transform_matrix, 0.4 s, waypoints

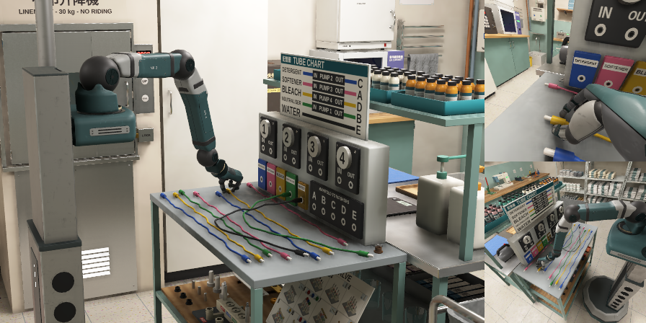R 607 333 14, 7 54 -84, 99 -13 0, 10, tips 17 30 124, 19 65 125, 7 45 62. Camera -388 -2023 707, 40 89 -22, 91 -41 0
matrix: 0.113 0.991 0.070 0.607 0.832 -0.133 0.539 0.333 0.543 -0.003 -0.840 0.014; gripper: 0.010; thumb: 0.017 0.030 0.124; index: 0.019 0.065 0.125; middle: 0.007 0.045 0.062

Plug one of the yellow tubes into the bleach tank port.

matrix: 0.113 0.991 0.070 0.607 0.832 -0.133 0.538 0.333 0.543 -0.002 -0.840 0.019; gripper: 0.011; thumb: 0.016 0.028 0.124; index: 0.019 0.064 0.125; middle: 0.007 0.044 0.065
